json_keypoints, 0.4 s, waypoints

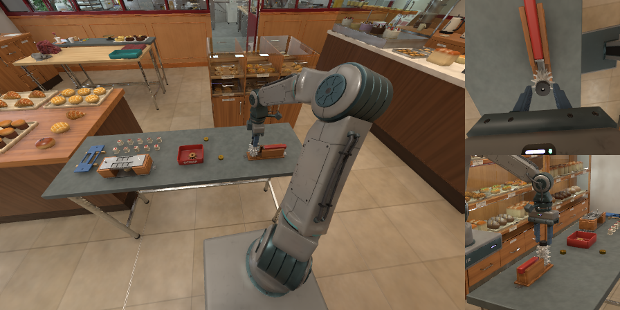R 546 -60 116, -1 0 -100, -99 11 1, 43. Base. Camera 1 138 636, 66 -11 -74, -16 -99 0
{"arm": {"points": [546.2, -59.5, 235.6, 576.7, -63.3, 115.5, 514.3, -56.6, 115.8]}, "base": [0.0, 0.0, 0.000]}

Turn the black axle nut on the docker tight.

{"arm": {"points": [546.0, -59.6, 235.6, 565.7, -36.0, 115.4, 525.5, -84.1, 115.7]}, "base": [-0.1, 0.0, 0.000]}
